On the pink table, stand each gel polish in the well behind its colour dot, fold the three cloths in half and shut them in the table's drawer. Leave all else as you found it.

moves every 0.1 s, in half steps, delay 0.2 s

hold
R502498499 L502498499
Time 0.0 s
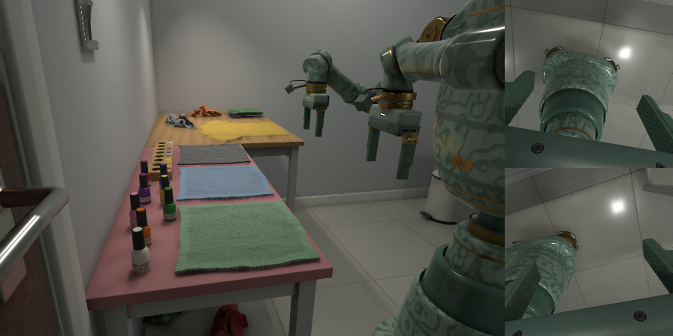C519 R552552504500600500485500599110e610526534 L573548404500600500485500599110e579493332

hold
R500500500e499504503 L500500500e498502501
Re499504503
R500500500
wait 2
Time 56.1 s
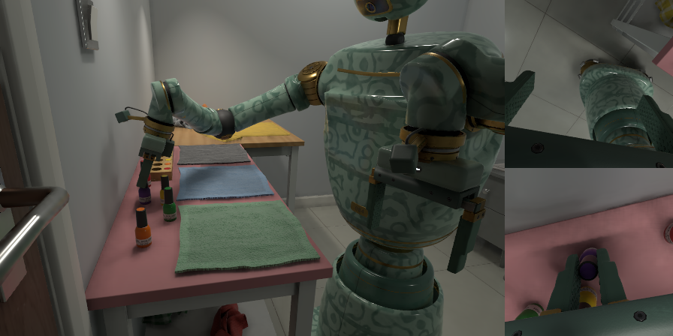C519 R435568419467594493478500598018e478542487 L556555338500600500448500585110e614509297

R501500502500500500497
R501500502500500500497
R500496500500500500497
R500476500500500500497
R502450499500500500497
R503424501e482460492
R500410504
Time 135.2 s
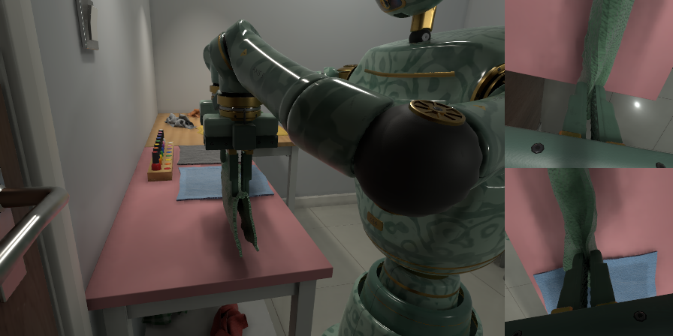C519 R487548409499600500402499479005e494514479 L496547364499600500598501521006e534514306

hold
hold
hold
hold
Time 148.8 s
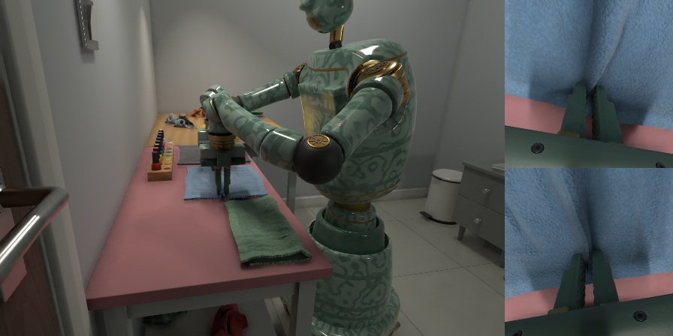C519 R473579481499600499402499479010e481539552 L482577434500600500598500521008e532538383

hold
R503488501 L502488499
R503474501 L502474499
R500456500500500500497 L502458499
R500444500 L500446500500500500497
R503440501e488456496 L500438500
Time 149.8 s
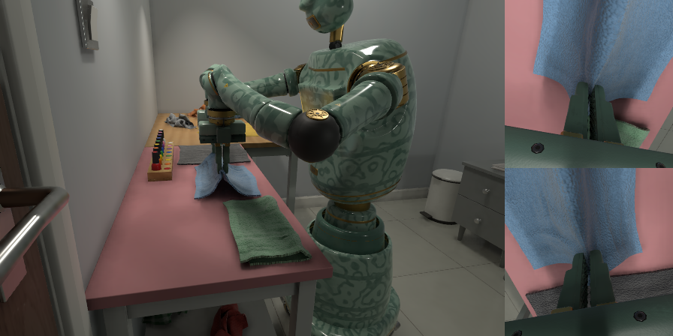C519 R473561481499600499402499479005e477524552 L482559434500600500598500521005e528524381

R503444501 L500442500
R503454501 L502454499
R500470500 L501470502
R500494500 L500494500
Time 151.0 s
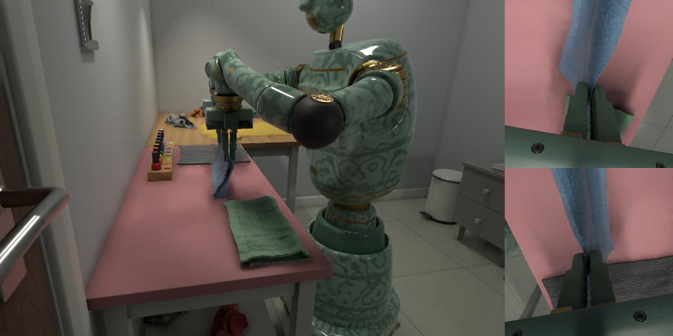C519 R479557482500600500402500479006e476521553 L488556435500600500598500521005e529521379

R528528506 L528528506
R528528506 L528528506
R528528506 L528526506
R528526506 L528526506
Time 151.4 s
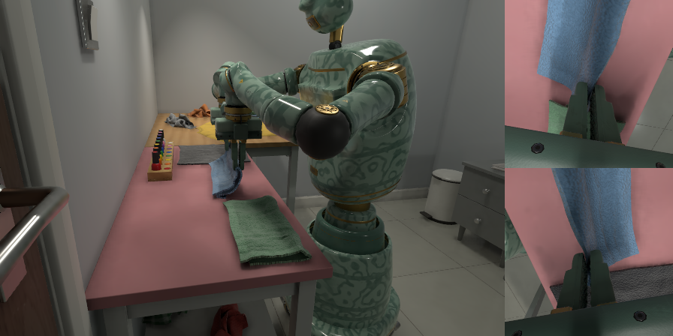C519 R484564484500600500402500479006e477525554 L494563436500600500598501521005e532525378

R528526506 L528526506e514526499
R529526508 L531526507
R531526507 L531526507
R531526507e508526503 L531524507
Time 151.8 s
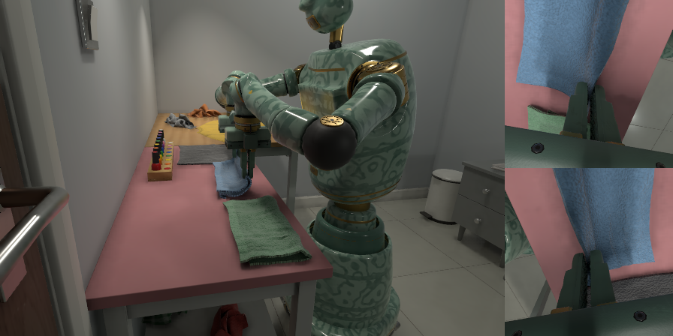C519 R490570485500600500402500479006e478529555 L500568437500600500598500521005e535530377

R528524506e507526502 L528524506
R524518506 L524518506
R517512504 L517512504
L507506502
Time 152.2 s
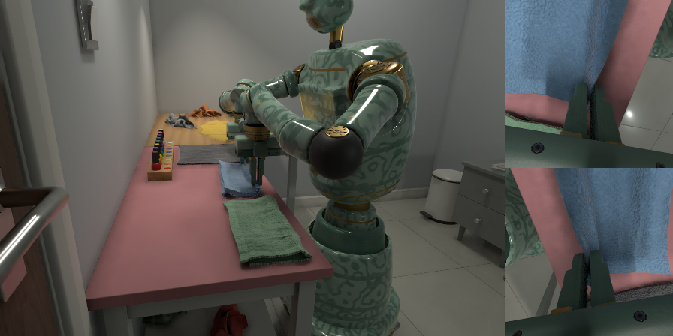C519 R496575486500600500402500479006e479534556 L505574439500600500598500521005e538534376

R503502501
hold
L502498499
R503498501500500500516 L503498501500500500517
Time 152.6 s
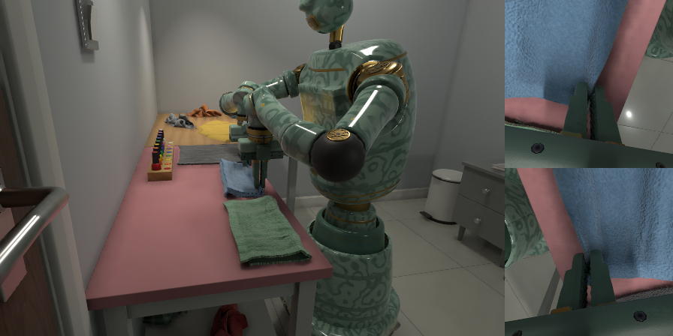C519 R497576486500600500402500479006e480535556 L506575439500600500598500521005e539534376

R507498502 L507498502
R512498504500500500517 L512498504500500500513
R519496503 L519496503
R521490505500500500509 L521490505500500500510
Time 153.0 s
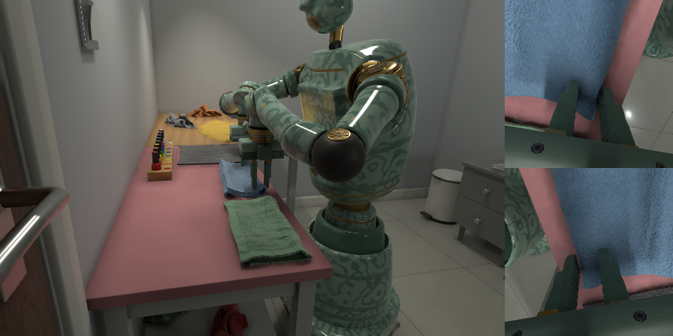C519 R498576487500600500402500479037e479534556 L507574439500600500598500521036e539534376

R517470504 L515470505
R510452503 L508452503
R503464501 L504464500
R502486499 L502486499
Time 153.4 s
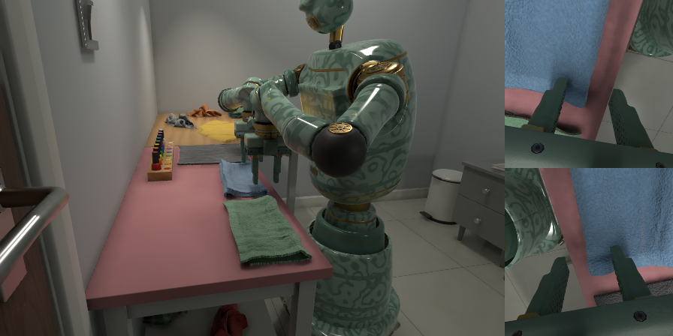C519 R502570487500600500402499479046e478528555 L511569440500600500598500521046e538529375

hold
hold
R498478505e498488505 L498478505
R491456514500500500503e494470513 L491456514500500500503
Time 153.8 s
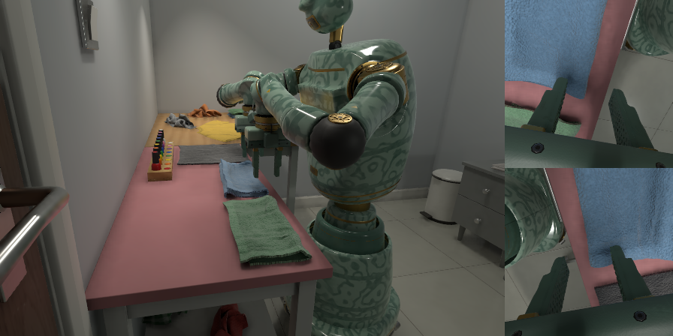C519 R502568487500600500402500479046e477527555 L511567440500600500598500521046e537527374

R476450537 L476450537
R463458558 L461460559
R452474573 L452474573e424484564
R447488579 L447490579e430498573
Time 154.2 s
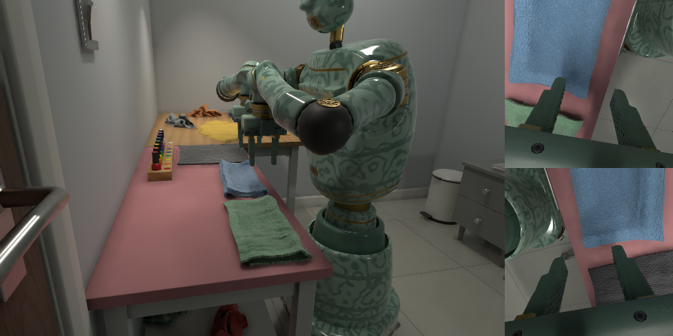C519 R497559494500600500402500479049e476520563 L506558447500600500598500521049e527520380

R447496579 L448498581e436500577
R446496580 L449498583e444500580
R446498582 L447498583e451502582
R446496582 L446498582e457502582
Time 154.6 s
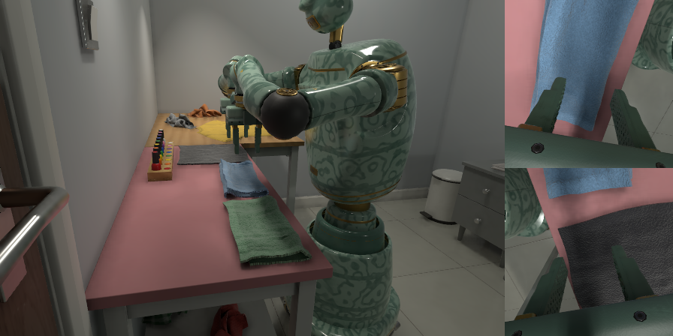C519 R485557512500600500402500479049e481520582 L495557464501600500598499521049e513519397

R447496579501500502500 L448498581e462504584
R446496580 L446498580e467504586
R446496580 L446498582e475502588
R446496582 L446500582e480502592
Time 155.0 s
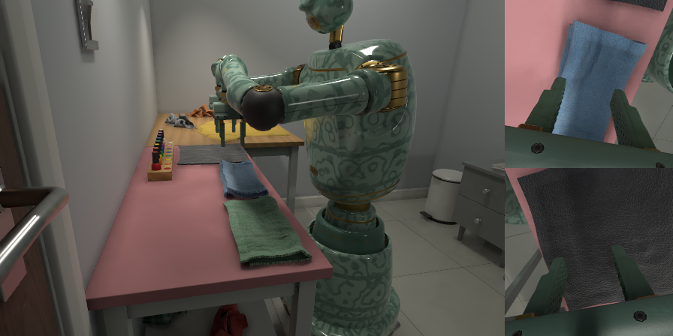C519 R473557529500600499402500479049e489522598 L483556482501600500598499521049e505519416

R448496581 L446500582e486504594
R449496576 L449500576e492504594
R459498559 L460498561e498502576
R473496541 L474498543
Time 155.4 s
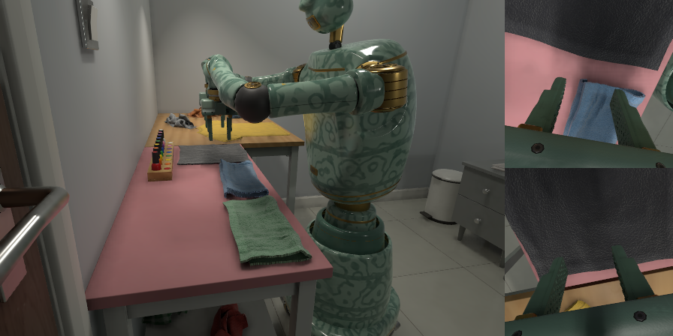C519 R463556545500600500402500479049e495522606 L473556498501600500598499521049e502518431

R487498522 L487500520
hold
hold
hold
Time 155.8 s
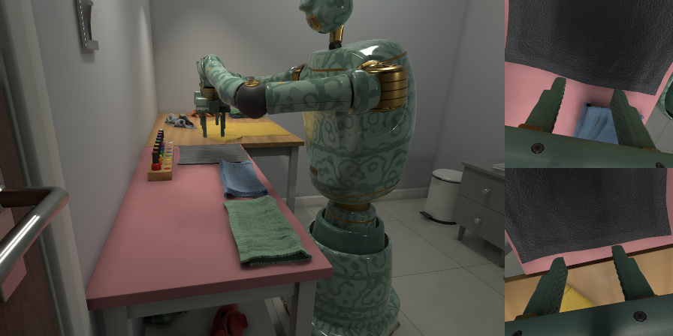C519 R458556553500600500402500479049e498522610 L468556505501600500598499521049e502518444

hold
R501510497 L500512500
R501524497 L500524500
R502540499 L500538500
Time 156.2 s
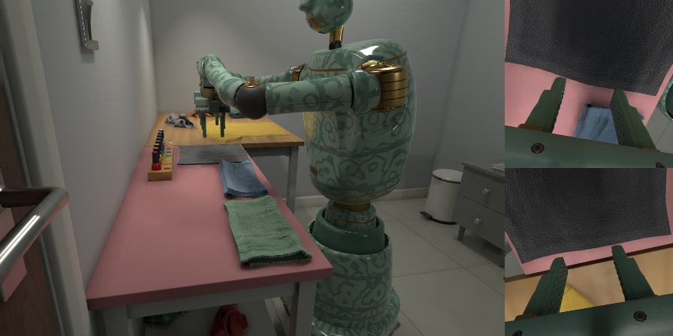C519 R458557552500600500402500479049e498522609 L468557505500600500598500521049e502519444

R500548500 L500546500
R500552500e511540496 L499550498
R500552500 L499548498
R502552499 L500548500
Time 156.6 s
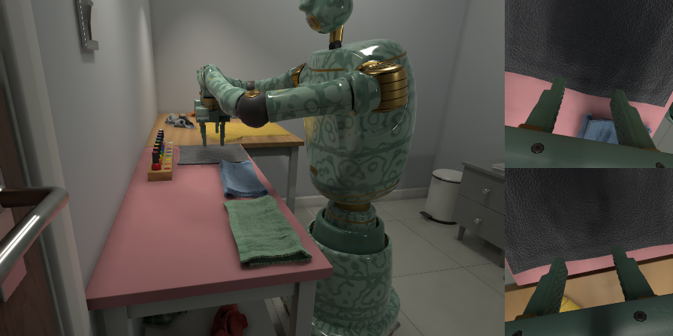C519 R458567552500600500402500479049e500529609 L467566505500600500598500521049e503526444

R502550499 L500548500
R500538500 L500538500
R500526500 L502526499e506524504
R502512499 L503512501
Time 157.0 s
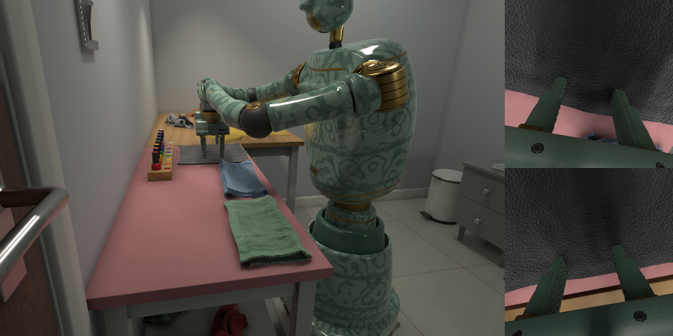C519 R458577552500600500402500479049e502535608 L467576505500600500598499521049e505532444

hold
hold
hold
R502502499500500500497 L502502499500500500497
hold
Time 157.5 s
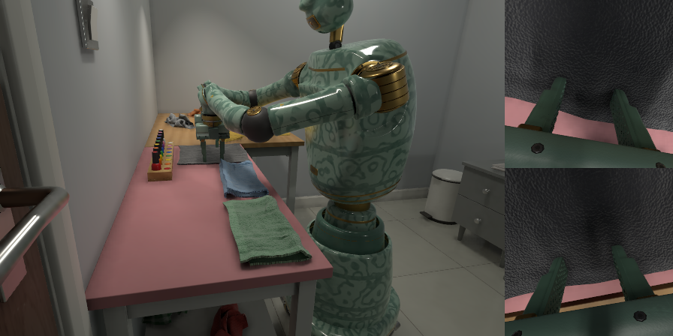C519 R458579552500600500402500479049e502536608 L467577505500600500598500521049e505534445

L500500500500500500497
R500502500500500500497
L500502500500500500497
R500500500500500500497
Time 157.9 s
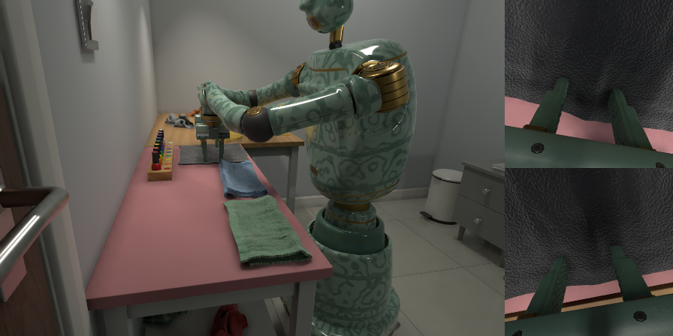C519 R458579552500600500402500479044e502536608 L467577505500600500598500521044e505534445

L502500499500500500497
R500502500500500500497
L500502500500500500497
R502500499500500500497
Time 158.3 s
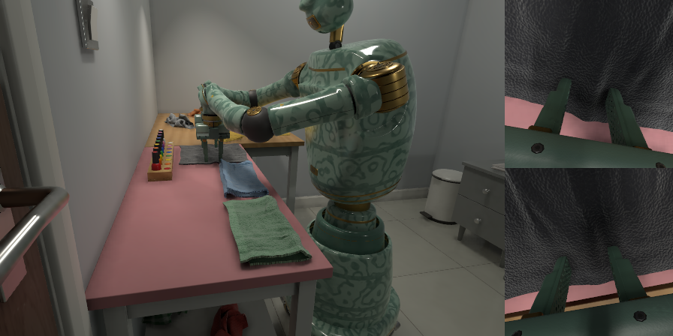C519 R458579552500600500402500479038e502536608 L467577505500600500598500521038e505534445

L500500500500500500497
R500502500500500500497
L502502499500500500497
R500502500500500500497
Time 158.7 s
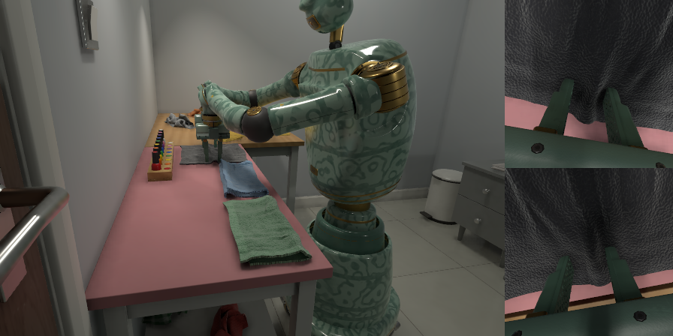C519 R458579552500600500402500479033e502536608 L467577505500600500598500520033e505534445

L500500500499500498497
R501500502500500500497
L500502500500498500497
R500502500500500500497
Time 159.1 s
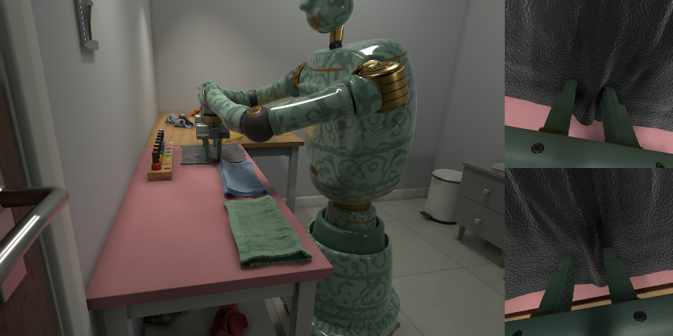C519 R458579552500600500402500479028e502536608 L467577505500600500598500520028e505534445

L502500499500500500497
R500502500500500500497
L502502499500500500497
R501500502500500500497
